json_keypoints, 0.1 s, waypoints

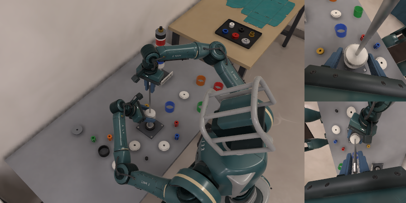R 469 -40 323, 0 0 -100, 98 17 0, 18. L 469 -40 118, -38 -65 -66, -87 50 0, 67. Base. Camera -38 552 1239, 39 -47 -79, -77 -64 0
{"right": {"points": [468.7, -40.2, 443.1, 450.5, -43.2, 323.1, 487.6, -36.7, 323.2]}, "left": {"points": [514.0, 37.9, 197.6, 431.0, -18.1, 118.4, 506.4, -61.8, 118.3]}, "base": [0.0, 0.0, 0.000]}

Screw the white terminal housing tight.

{"right": {"points": [469.4, -39.3, 443.8, 456.4, -53.7, 323.9, 481.6, -25.8, 323.7]}, "left": {"points": [513.5, 38.5, 197.6, 430.8, -18.3, 118.6, 506.6, -61.4, 118.4]}, "base": [-0.1, 0.3, 0.000]}
